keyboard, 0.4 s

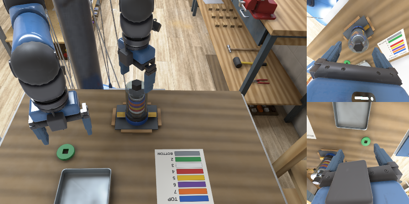R -190 479 298, 0 100 0, -95 0 -30, 94. L -25 448 475, 0 100 0, 71 0 -71, 94. Base. Camera 653, 4 76 65, 100 -6 0

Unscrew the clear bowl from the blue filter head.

L> d1 f42 s1 e12 x8
